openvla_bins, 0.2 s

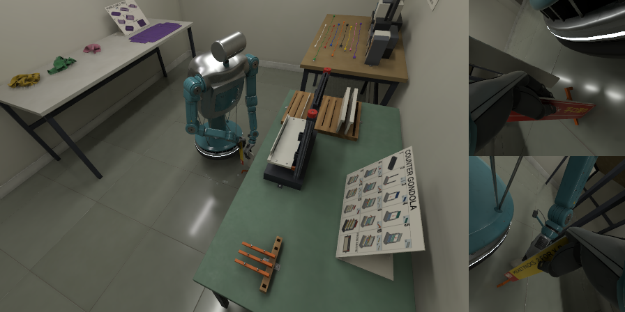R 57 -75 1776, 10 68 73, 77 -51 38, 0, tips 15 38 124, 24 53 126, 6 52 125. L 136 9 1923, 26 76 59, 73 -56 40, 0, tips 15 -39 124, 25 -53 125, 7 -54 125. Base. Camera 1600, -5 -67 -74

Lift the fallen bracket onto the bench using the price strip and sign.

127 129 129 130 129 127 0 128 128 128 128 128 128 128 128 128 129 126 126 128 128 128 0 128 128 128 128 128 128 128 128 128 128 128 128
